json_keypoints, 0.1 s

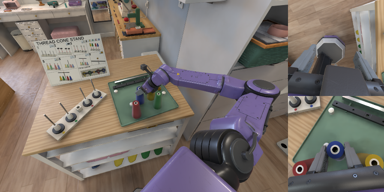R 507 -383 119, 59 19 -78, 31 -95 0, 41. L 427 278 228, 0 0 -100, 56 -83 0, 94. Base. Camera 109 -54 640, 50 -45 -74, -67 -74 0
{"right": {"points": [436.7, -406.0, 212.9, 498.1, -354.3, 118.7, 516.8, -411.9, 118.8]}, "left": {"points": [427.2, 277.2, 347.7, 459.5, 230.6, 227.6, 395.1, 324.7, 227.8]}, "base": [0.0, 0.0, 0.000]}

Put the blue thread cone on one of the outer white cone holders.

{"right": {"points": [451.1, -395.0, 265.6, 514.1, -347.9, 171.5, 529.8, -396.2, 171.5]}, "left": {"points": [426.7, 277.5, 347.8, 459.1, 230.9, 227.7, 394.8, 325.0, 227.9]}, "base": [-0.1, 0.0, 0.000]}
